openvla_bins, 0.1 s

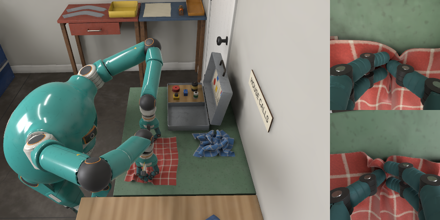R -72 285 1192, 3 76 65, -100 0 5, 0, tips 0 -8 146, 12 7 147, -12 8 147. L -71 145 1355, 2 75 66, 100 1 -3, 0, tips 0 11 145, 12 -3 146, -12 -4 146. Base. Camera 1014, -2 -75 -66

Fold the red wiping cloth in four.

128 120 121 128 128 128 0 128 128 128 128 128 128 128 128 128 128 120 121 128 128 128 0 128 128 128 128 128 128 128 128 128 128 128 128
